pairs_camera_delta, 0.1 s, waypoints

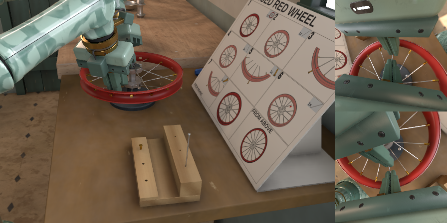R -118 -50 740, 8 65 75, 95 18 -26, 3. L -106 -72 768, 13 99 0, -86 11 49, 0. Base. Camera 406, 3 -86 -50

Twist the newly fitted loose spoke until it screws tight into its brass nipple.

R: position x=+0 y=+1 z=+0 rotation rx=-0.1 ry=+0.0 rz=+0.0 grip=-3 | L: position x=+0 y=+0 z=+0 rotation rx=-7.0 ry=+13.1 rz=-14.2 grip=-1 | base forward=+0 left=+0 turn_left=+0.0
